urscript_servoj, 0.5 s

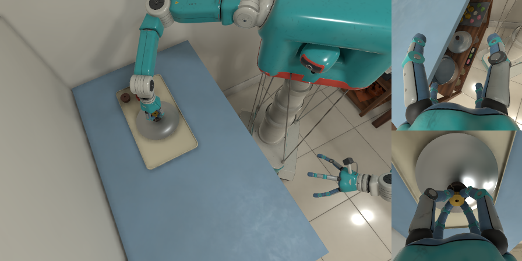R joints -1 86 -14 96 84 -75 -73, 327 -588 68, 0 0 -100, 18 98 0, 18, tips 0 -16 121, 16 0 121, 0 16 122, -16 0 122. L joints 37 37 -41 87 -82 69 -136, 438 95 67, -14 -78 -61, -95 -7 31, 126, tips 0 73 123, 73 0 123, 0 -73 123, -73 0 123. Torso joints 474. Base. Camera 749 -242 965, -39 -16 -91, -25 97 -6
servoj([-0.0230, 1.4951, -0.2378, 1.6773, 1.4624, -1.3058, -1.2685]) # right
rq_move(218) # right
set_thumb([0.000, -0.016, 0.121]) # right
set_index([0.016, 0.000, 0.121]) # right
set_middle([0.000, 0.016, 0.122]) # right
set_ring([-0.016, 0.000, 0.122]) # right
servoj([0.6510, 0.6375, -0.7096, 1.5177, -1.4229, 1.1967, -2.3650]) # left
rq_move(0) # left
set_thumb([0.000, 0.073, 0.123]) # left
set_index([0.073, 0.000, 0.123]) # left
set_middle([0.000, -0.073, 0.123]) # left
set_ring([-0.073, 0.000, 0.123]) # left
set_torso([0.474])
set_base([0.000, 0.000, 0.0000])

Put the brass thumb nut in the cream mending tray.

servoj([-0.0090, 1.5245, -0.2691, 1.6851, 1.4842, -1.2911, -2.3050]) # right
rq_move(248) # right
set_thumb([0.000, 0.011, 0.102]) # right
set_index([-0.020, 0.000, 0.091]) # right
set_middle([0.000, -0.023, 0.087]) # right
set_ring([0.023, 0.000, 0.087]) # right
set_base([0.000, 0.000, 0.0001])
